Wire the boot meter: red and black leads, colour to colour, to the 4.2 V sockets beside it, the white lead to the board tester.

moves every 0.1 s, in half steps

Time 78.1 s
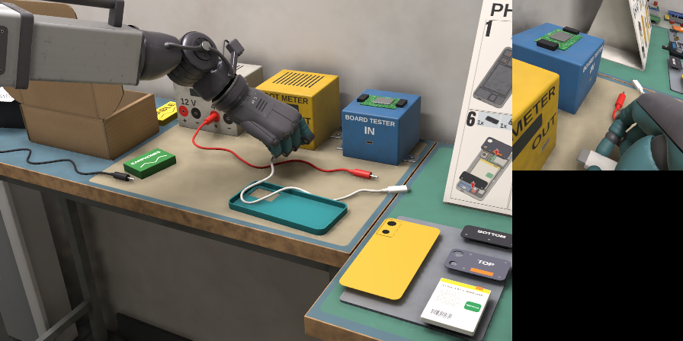C527 R501623504520590538585503448000t519534605i519559604m507532570r492529564l483531557e446570483

hold
hold
hold
R505500514500498504500
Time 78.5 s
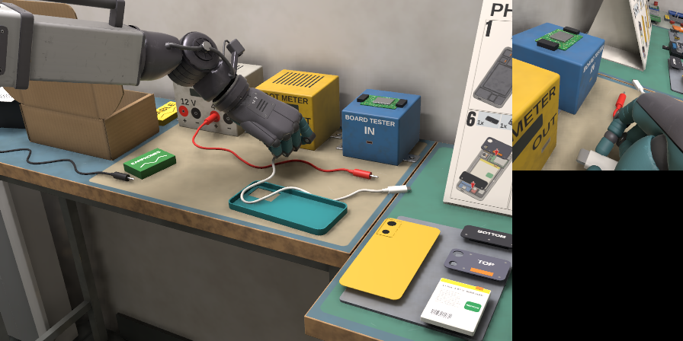C527 R501623504520590538585503448000t519534605i519559604m507532570r492529564l483531557e447570483

R513500527498498508500
R514500529498498508500
R511498523498498506500
R507498514
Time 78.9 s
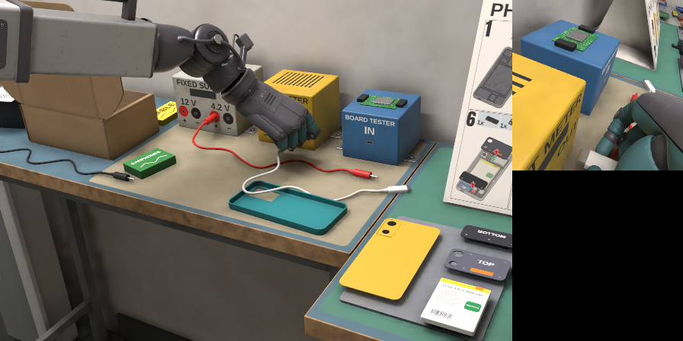C527 R504623509515592537586507449000t519534605i519559604m507532570r492529564l483531557e451569488

R504500506500500502500
hold
hold
R502500502498504504500
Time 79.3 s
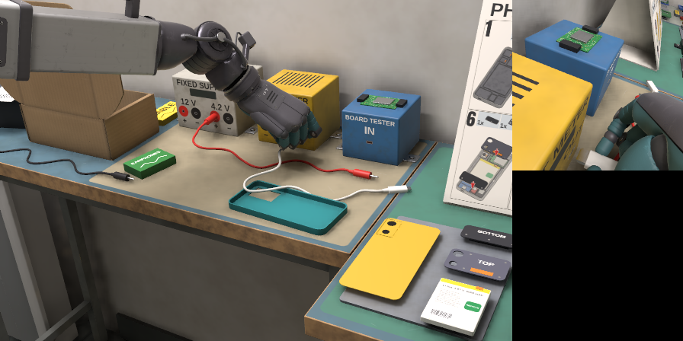C527 R504623510514592537586507449000t519534605i519559604m507532570r492529564l483531557e452569488

R504500506498506506500
R506500508498504504500
R506500508t500511493i501491495
R504500508
